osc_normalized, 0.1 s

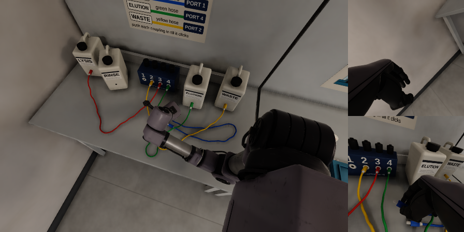R 383 -396 925, 35 -7 -93, -38 -92 -7, 8, tips 14 35 124, 21 58 125, 5 58 125, -12 42 56, -28 40 51. L 480 371 1049, 4 26 -97, -100 -3 -5, 23, tips 15 -28 124, 22 -66 125, 5 -66 125, -11 -40 67, -27 -38 59. Base. Head -66 62. Camera 186 -59 1621, 19 -43 -88, -91 -41 0

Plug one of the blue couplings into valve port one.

[0.112, 0.021, 0.022, 0.007, -0.071, -0.174, 1.00, 0.000, 0.000, 0.000, 0.000, 0.000, 0.000, 0.000, 0.000, 0.000, 0.000, 0.000, 0.000, 0.000, 0.000, 0.000, 0.000, 0.000, 0.000, 0.000, 0.000, 0.000, 0.52, 0.000, 0.000, 0.000, 0.000, 0.000, 0.000, 0.000, 0.000, 0.000, 0.000, 0.000, 0.000, 0.000, 0.000, 0.000, 0.000, 0.000, 0.000, 0.000, 0.000]
